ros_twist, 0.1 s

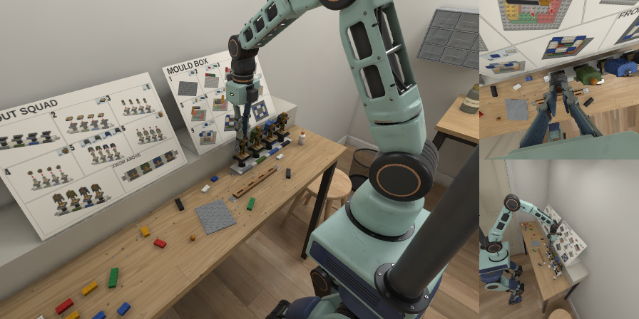R 516 5 159, -1 0 -100, 9 -100 0, 14. Base. Camera -67 512 635, 60 -51 -61, -64 -77 1

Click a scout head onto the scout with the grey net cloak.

twist: {linear: {x: 0.008, y: -0.001, z: -0.008}, angular: {x: 0.00, y: 0.00, z: 0.00}}
gripper: {position: 0.024}
cmd_vel: {linear: {x: 0.000, y: 0.000}, angular: {z: 0.00}}
